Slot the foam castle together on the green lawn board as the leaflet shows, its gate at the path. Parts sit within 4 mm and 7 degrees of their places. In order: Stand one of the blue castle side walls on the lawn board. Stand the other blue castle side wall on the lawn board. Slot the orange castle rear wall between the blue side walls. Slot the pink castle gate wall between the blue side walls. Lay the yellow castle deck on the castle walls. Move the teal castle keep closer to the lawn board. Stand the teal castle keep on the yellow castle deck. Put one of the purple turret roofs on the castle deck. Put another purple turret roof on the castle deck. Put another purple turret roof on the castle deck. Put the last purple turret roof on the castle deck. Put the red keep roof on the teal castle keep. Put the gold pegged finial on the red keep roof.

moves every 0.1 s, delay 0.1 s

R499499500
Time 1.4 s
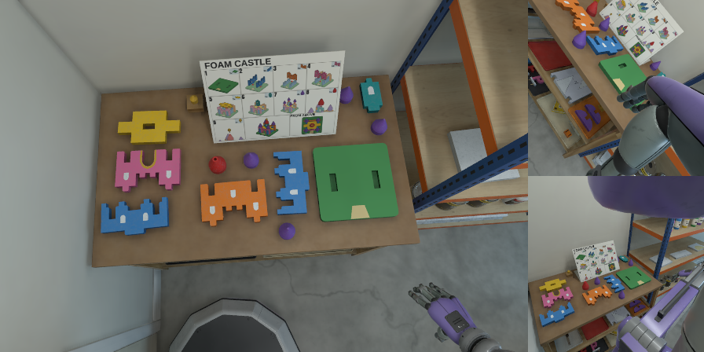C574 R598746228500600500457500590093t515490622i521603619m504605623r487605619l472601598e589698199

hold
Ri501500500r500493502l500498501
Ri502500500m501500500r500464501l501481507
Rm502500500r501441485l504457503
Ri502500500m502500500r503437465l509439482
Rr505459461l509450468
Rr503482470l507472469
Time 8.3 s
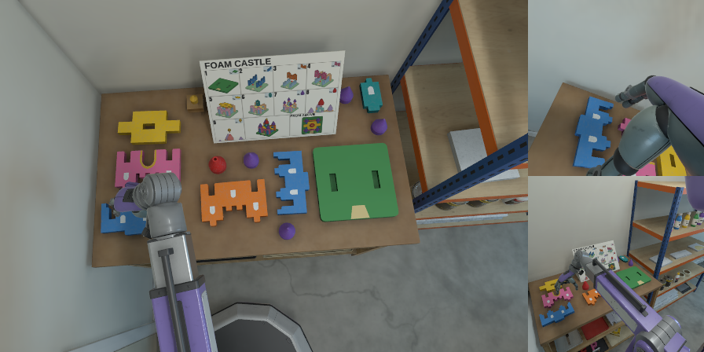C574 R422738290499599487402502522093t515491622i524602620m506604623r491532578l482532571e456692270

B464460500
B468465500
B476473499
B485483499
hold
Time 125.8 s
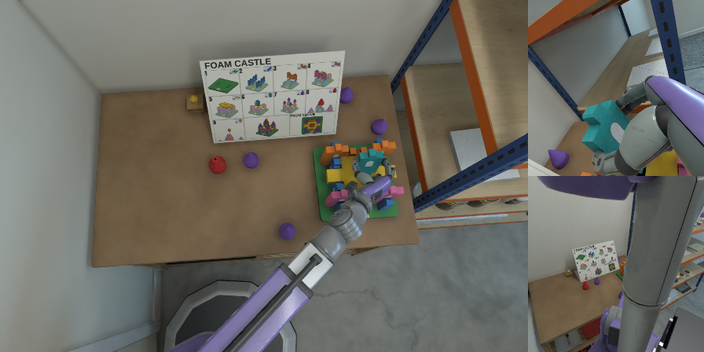C574 R573746329495546589600500505059t516509623i524583623m507583623r492528564l483531557e530723264

R499499500
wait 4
R498499500
hold
hold
hold
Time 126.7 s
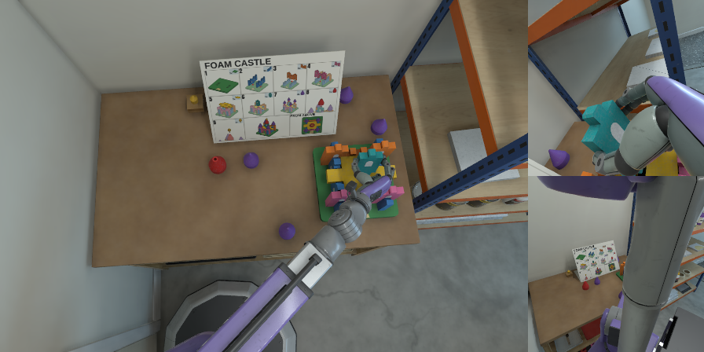C574 R573746329496546589600500505059t516509623i524583623m507583623r492528564l483531557e529723264

R501505500499499502500
R502509500498498503500
R502509500
R500507500500499500500
R499504501501499500500
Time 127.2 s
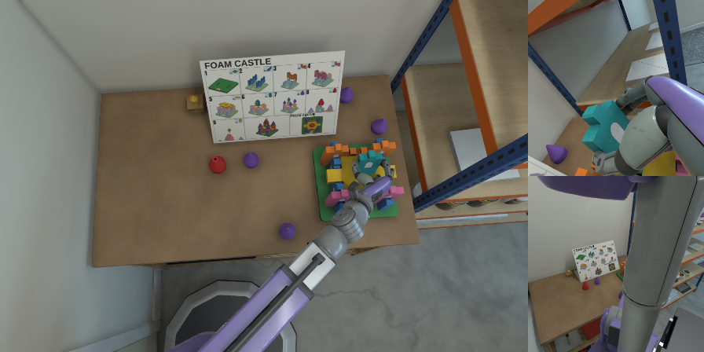C574 R573750329492547588600502507059t516509623i524583623m507583623r492528564l483531557e531725264

R499502502502500500500
R499502499505500500500
R500504495507500500500
R500505493508500501500
R500506493508500501500t499513498
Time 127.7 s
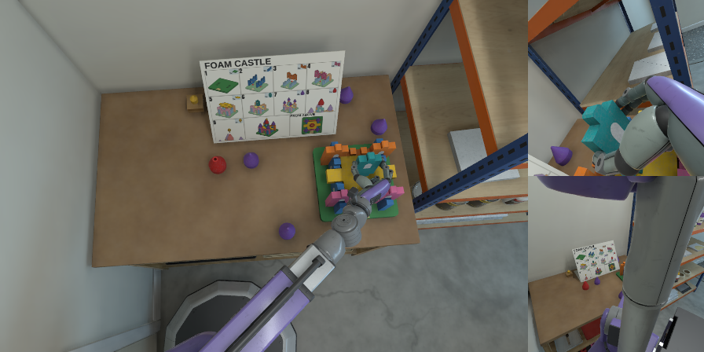C574 R573752328492538592600502508059t516509623i524583623m507583623r492528564l483531557e532731261

R499507494507500500500
R498508495505500500500
R499506497
R499503498
R499501499
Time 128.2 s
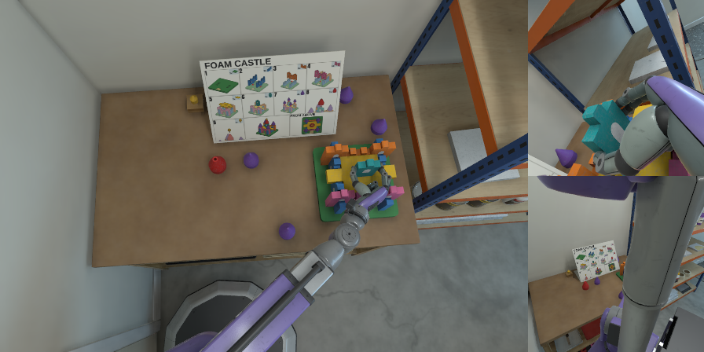C574 R573755325492531595600502508059t516509622i524583623m507583623r492528564l483531557e531736259

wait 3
R500500501t500507499i500497500m500496499r500500499
R500499501t499500500i499500500m499500500r500500501
Rt500499500i500501500m500501500r499500500
R499498501r500500499
Rt500499500i500501500m500501500r500500499
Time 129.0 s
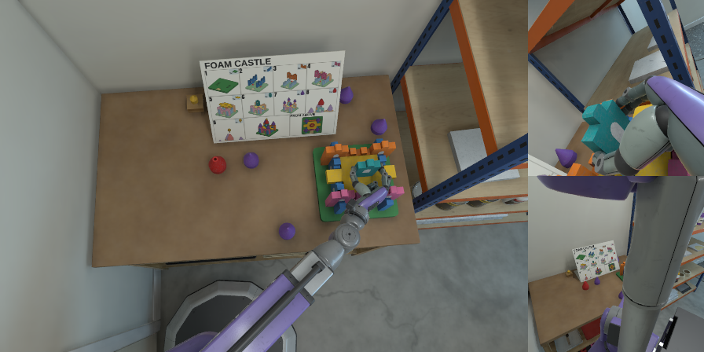C574 R573755326492531595600502508062t516508623i524585623m507584623r492528565l483531557e531736259

Rt500499500i500501500m500501500
Rt500495500i500505500m500505500r500500501
Rt500492499i500508499m500508500r499501506l500500502
Rt499494499m500508500l499500509
Rt499498499l499500507
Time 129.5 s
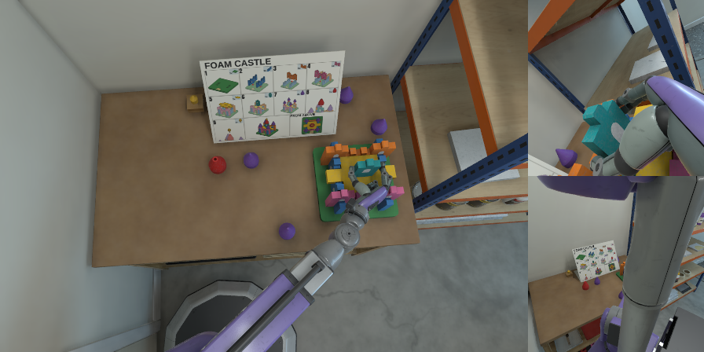C574 R573755326492531595600502508076t516501622i524592622m507592623r492529569l483531559e531736259

Rr500501504l500501506
Rt500501500r500501503
Rr500501503l500501502
Rr500501503l500501502
Rr500501503l500501502
Rr500501503l500501505
hold
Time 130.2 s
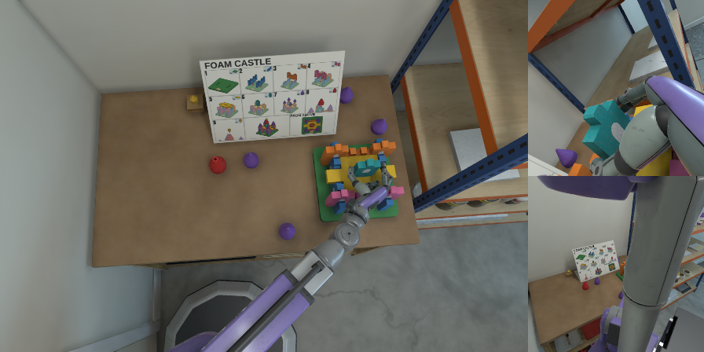C574 R573755326492531595600502508077t515501622i524593622m507594623r492531577l482532567e531736259

R500499500
R500491500
R499481500
R499470499
R499462500
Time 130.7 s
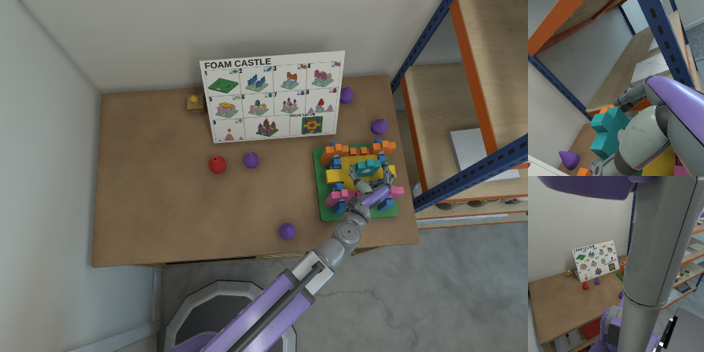C574 R573747326492531595600502508077t515501622i524593622m507594623r492531578l482532570e531730259

R498456500
R497450501500499499500
R493448502499498498500
R489448503498497497500
R481450505497495496500
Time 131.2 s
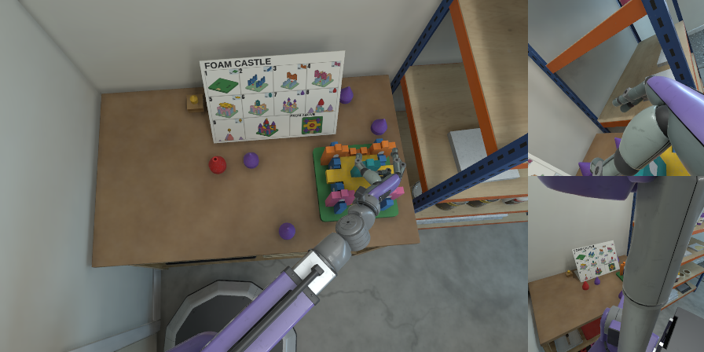C574 R571721326490534594599500510077t515501622i524593622m507594623r492531578l482532570e529708259

R474454508496493495500
R466462512495491494500
R460471516494490492500
R455479520493490492500
R453487522493490492500
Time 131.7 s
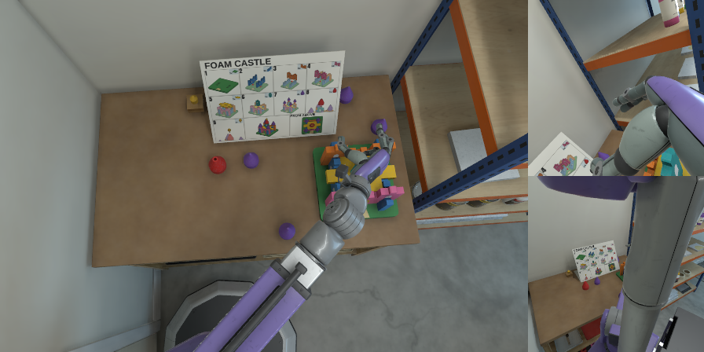C574 R552703334481546587596490526077t515501622i524593622m507594623r492531578l482532570e518690263

R451493521493489492500
R451498519493489492500
R450501518493490493500
R449503517493491493500
R450505515493491493500
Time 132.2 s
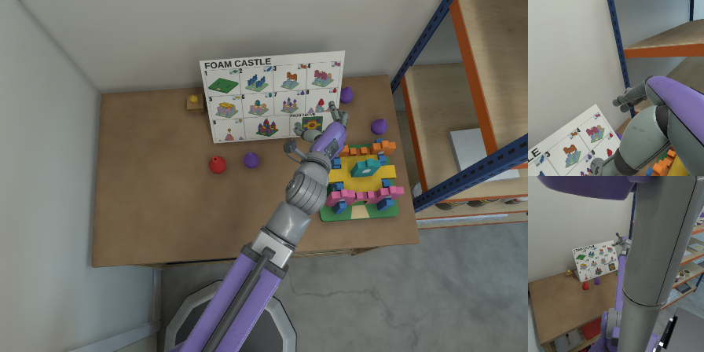C574 R524703344474561575588482545077t515501622i524593622m507594623r492531578l482532570e502686271

R450507514494490493500
R449508513494490493500
R449509512493491494500
R450510512493491494500
R450511512494491493500
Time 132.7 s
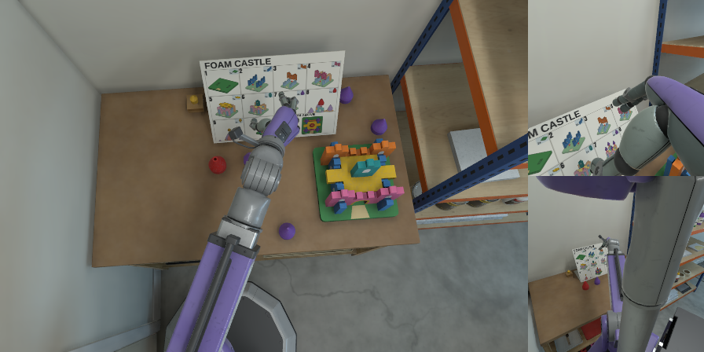C574 R497708351472573562576478561077t515501622i524593622m507594623r492531578l482532570e484686279

R450512511494491493500
R450513510493491494500
R450515509493491494500
R450516508494491494500
R451517505494491493500
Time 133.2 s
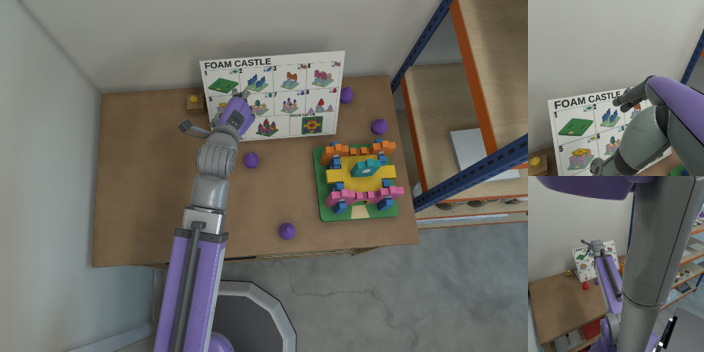C574 R469717357473584547562477575077t515501622i524593622m507594623r492531578l482532570e465688286

R452518502493491493500
R453520500493491493500
R455523499493490493500
R462526499493491494500
R470528500494492495500
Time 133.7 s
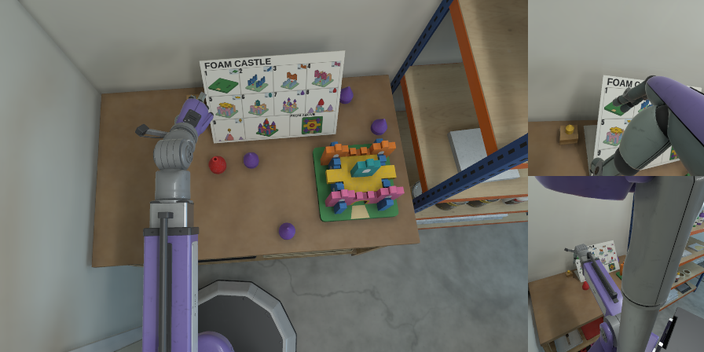C574 R445730357478592532545481587077t515501622i524593622m507594623r492531578l482532570e447693291

R481527501496494497500
R491526501498497498500
R498517500499499499500
R500506499
hold
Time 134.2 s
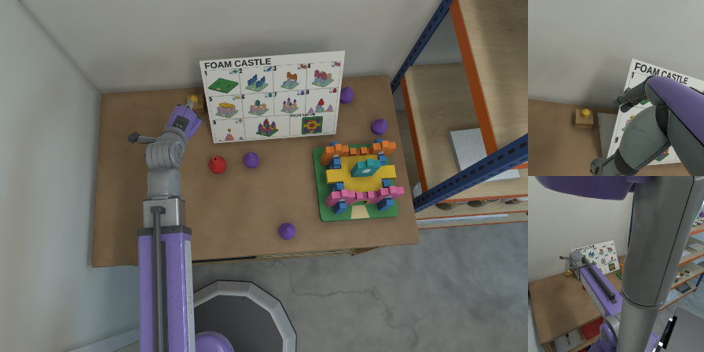C574 R439741358480594527540483590077t515501622i524593622m507594623r492531578l482532570e443701293

hold
hold
R500499500
hold
R501499500
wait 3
B499498500
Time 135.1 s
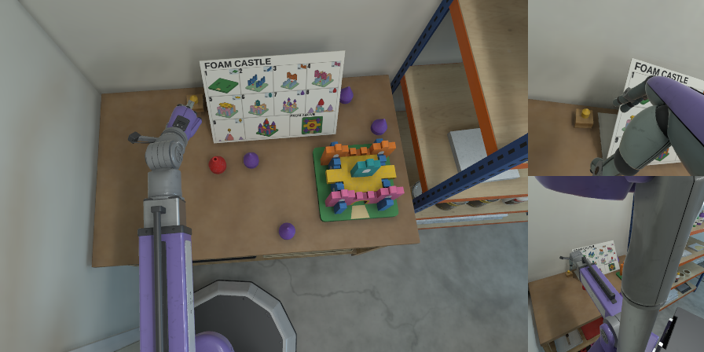C574 R440740358480594527540483590077t515501622i524593622m507594623r492531578l482532570e444701293

B497493500
B494487500
B492481499
B489475499
B486470499
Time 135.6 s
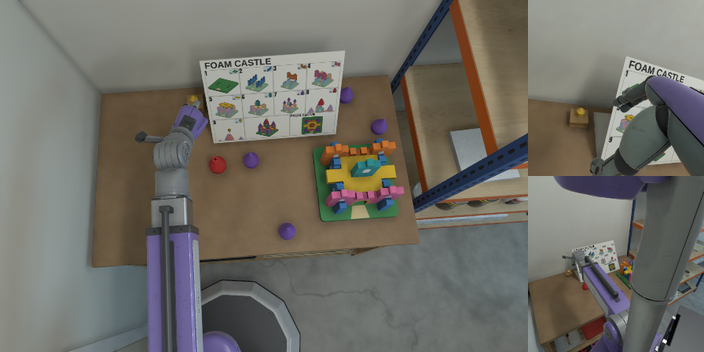C574 R447740358480594527540483590077t515501622i524593622m507594623r492531578l482532570e453701293

B484465499
B483460499
B480455499
B478451499
B477447499
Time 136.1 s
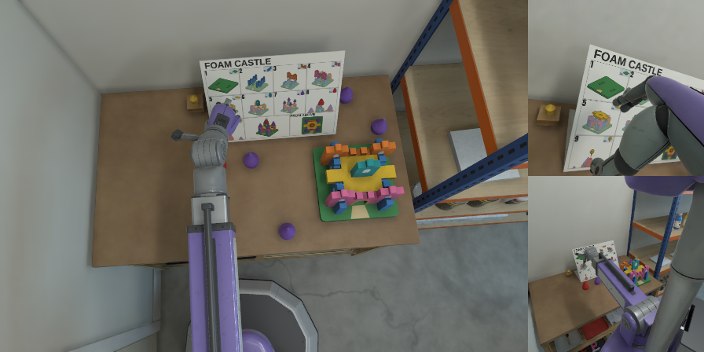C574 R471740359481594527540483590077t515501622i524593622m507594623r492531578l482532570e478701294

B476444498
B474442498
B473439499
B473438499
B472436498
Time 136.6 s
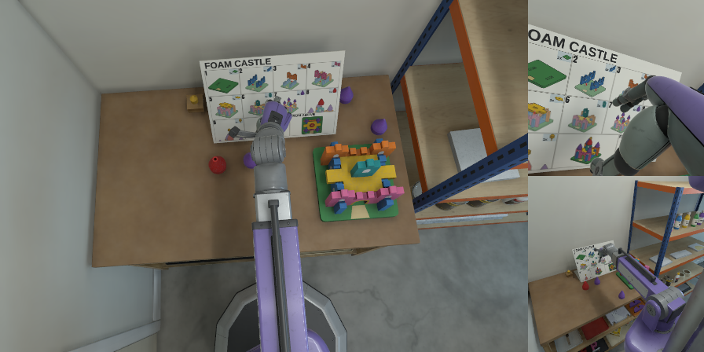C574 R507740360481594527541483590077t515501622i524593622m507594623r492531578l482532570e514701296

B472437498
B472437498
B472437498
B473439498
B474441499
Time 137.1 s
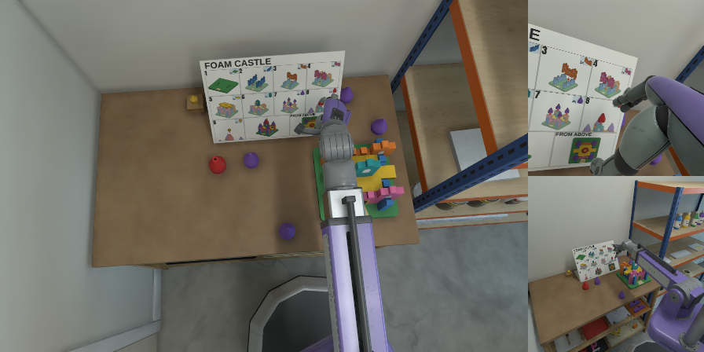C574 R546740362481594527541483589077t515501622i524593622m507594623r492531578l482532570e553701297

B475443499
B476447499
B477450499
B479454498
B482458498
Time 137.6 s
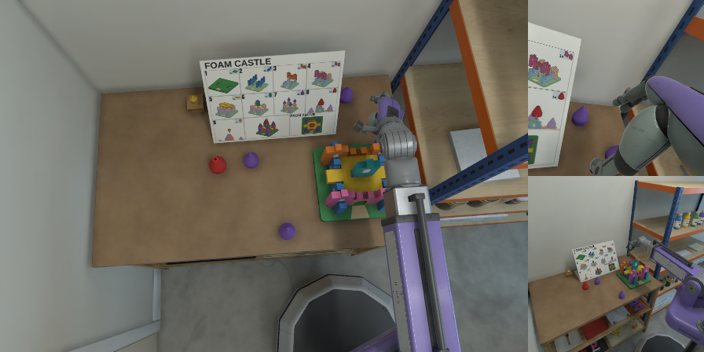C574 R580740362481594527542483589077t515501622i524593622m507594623r492531578l482532570e585701297

B484462499
B486468500
B488473499
B490478499
B493484500
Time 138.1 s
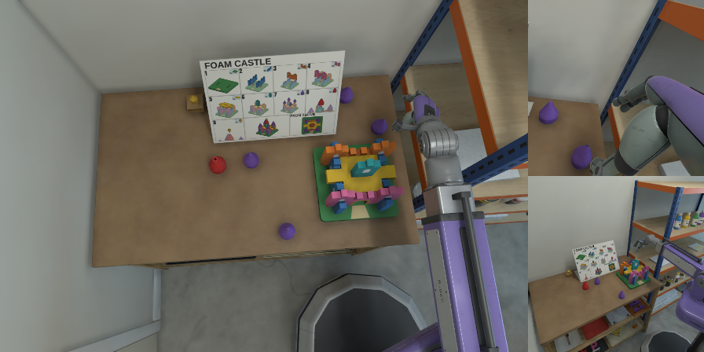C574 R600740363481594527542483589077t515501622i524593622m507594623r492531578l482532570e603701298

B496490500
hold
hold
hold
R498507503498497498500t500503500i500497501m500497500
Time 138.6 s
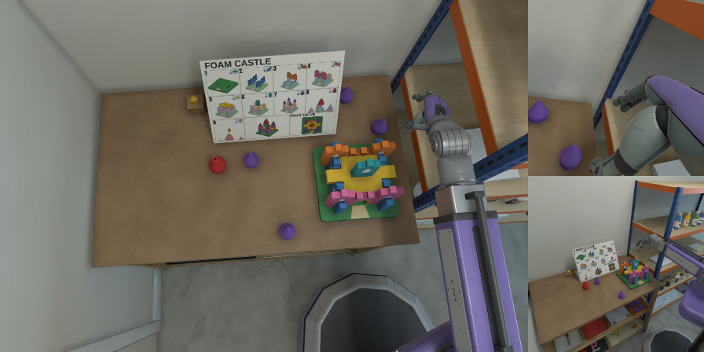C574 R604740363481594527542483589077t515501622i524593622m507594623r492531578l482532570e606701298

R497516508495494495500t500505500i500495501m500495500
R494525512494491494500
R492532515493489493500t500504500i500496500m500495500
R491539517492489492500t500501500i499500500m500499500
R491542518492488491500t500506500i500498500m499497499r500499498l500500499
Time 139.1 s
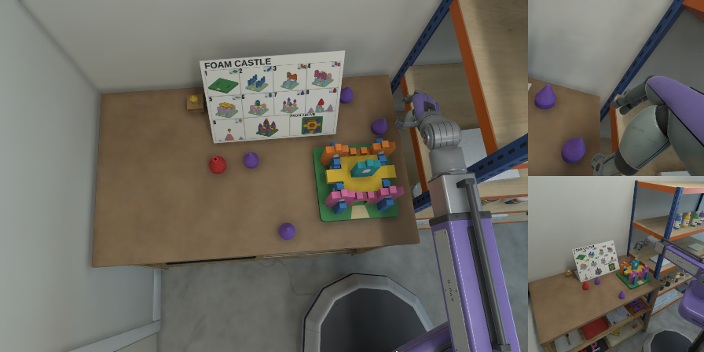C574 R601753369488598515527489596066t515506622i524587623m507588623r492531578l482532570e604709310

R491543516492489492500t500501500i500499500m500499500r499500500l500500501
R493541514493490493500t500501500i500497500m500498500
R495537509495493495500t500505500i500496500m500496500r500500498l501499499
R498531505497496497500t500499500i500501500m500501500r500500499l500500501
R499517501499498498500m500501500r500500499
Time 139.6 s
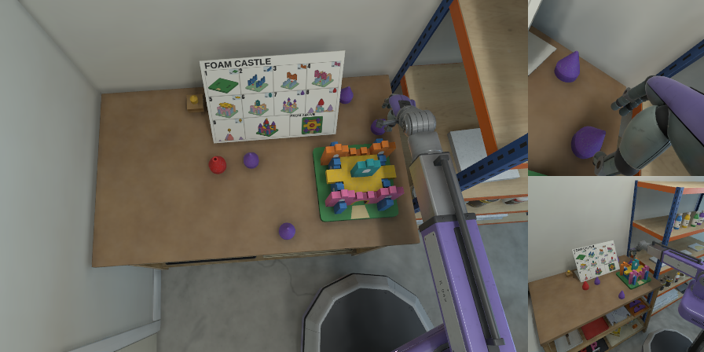C574 R597776376499600501509499600059t515511622i524584623m506585623r491531578l482532570e601724323

R500505499r500500501
R501499499500500500500
hold
R500500500
R500508499
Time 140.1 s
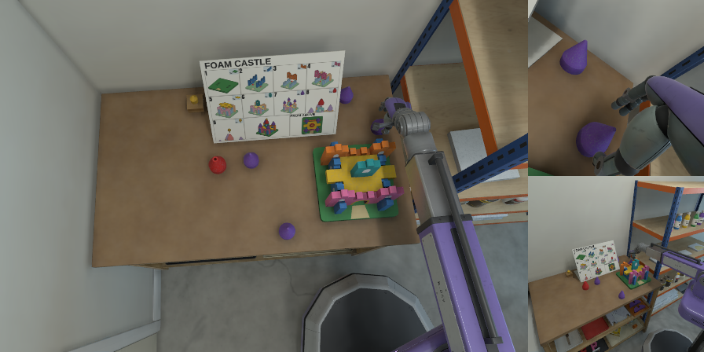C574 R598779376500600500508500600064t515508622i524587623m506587623r491531579l481532571e601726323

R501517499
R501521500
R501521500
R501517499
R501513499
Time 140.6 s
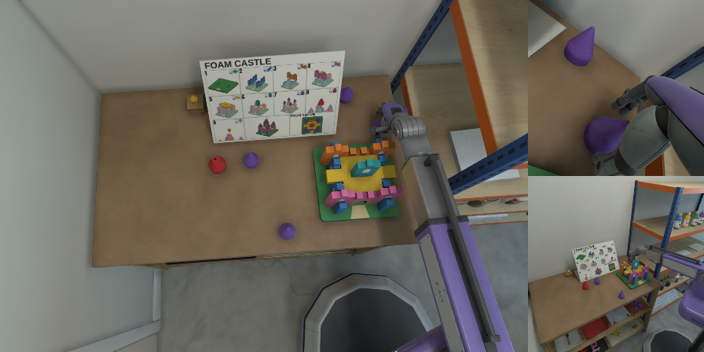C574 R598789376500600500508500600064t515508622i524587623m506587623r491531579l481532571e601734323

R500508499
R500505499
R500503499
hold
hold
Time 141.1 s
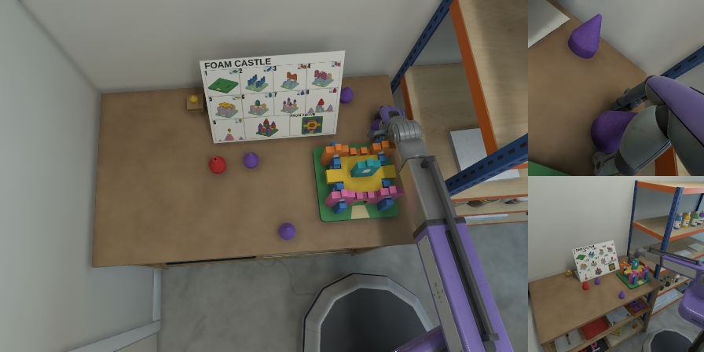C574 R598793376500600500508500600064t515508622i524587623m506587623r491531579l481532571e601737323

hold
hold
hold
R502499499
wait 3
Rt500503500i500497500m500497500
Rt500506500i500493500m500493500
Rt500509500i500490500m500490500
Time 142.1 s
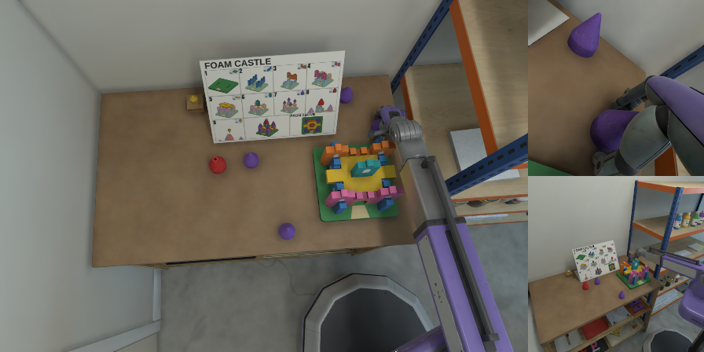C574 R598793376500600500508500600062t515509622i524586623m506585623r491531579l481532571e601737323

Rt500510500i500490500m500495500
Ri500496500m500495500
Rt500496500i499500500m500499500r500500499
Rt500500499i500498500m500496500r500499498l501500499
Rt500506499i499495500m500494499r500499496l502499496
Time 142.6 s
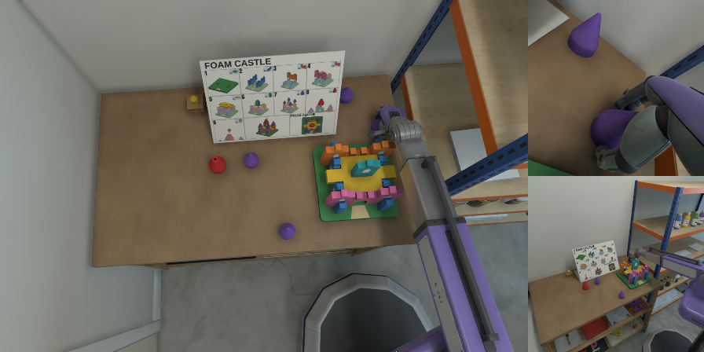C574 R598793376500600500508500600049t515514622i523578623m506578623r491531578l481532571e601737323

Rt500510498i500494499m500494498r500499496
Rr500499496l502499496
R500493499t501513498i500492499m500492498r500499496l502500496
R500483499m500491499r500499496l502500496
R499474499500501502500r500499496l501499496
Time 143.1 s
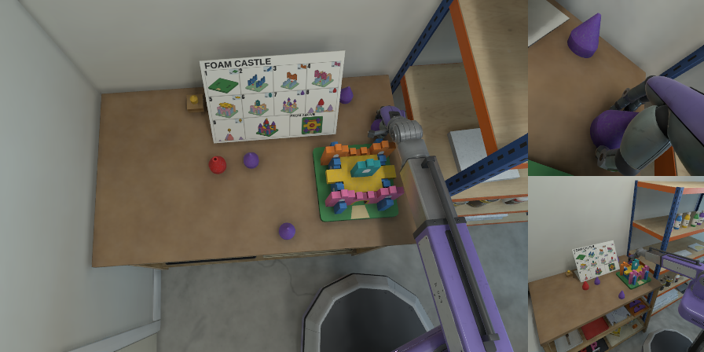C574 R598791376500600500508500600045t515516622i524576623m507576622r492530574l483531565e601734323

R497467498500502506500r500499496l500499496
R492464496498503511500
R487462495497504514500r500499496l500500497
R482461494496503517500r500499496
R479461492495502518500
